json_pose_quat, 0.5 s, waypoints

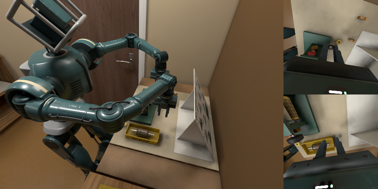R 540 -1 144, 0 0 -100, 100 -9 0, 29. L 498 232 147, 1 0 -100, 100 -9 1, 18. Base. Camera 512 -564 715, -12 77 -63, 99 17 2
{"right": {"position": [0.540, -0.001, 0.144], "rotation": [0.002, -0.739, -0.674, 0.002], "gripper": 0.029}, "left": {"position": [0.498, 0.232, 0.147], "rotation": [0.003, 0.740, 0.673, 0.003], "gripper": 0.018}, "base": [0.000, 0.000, 0.000]}

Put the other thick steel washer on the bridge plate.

{"right": {"position": [0.579, -0.046, 0.075], "rotation": [0.000, -0.739, -0.674, -0.001]}, "left": {"position": [0.452, 0.178, 0.202], "rotation": [0.002, 0.739, 0.673, 0.001], "gripper": 0.010}}
